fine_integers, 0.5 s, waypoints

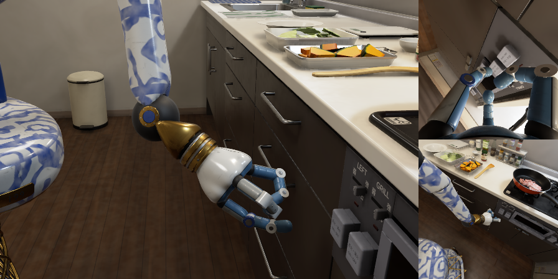R 555 273 702, 82 22 -53, 46 31 83, 10, tips 0 0 147, 17 9 109, -16 10 108. Camera 800 -204 1047, -59 72 -38, 77 63 0
55463,27263,70151,12248,19371,9274,953,0,11,14681,1665,923,10872,-1647,977,10848

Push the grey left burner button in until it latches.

56946,28691,69984,12243,19361,9323,970,0,41,14656,1676,926,10866,-1580,894,10903
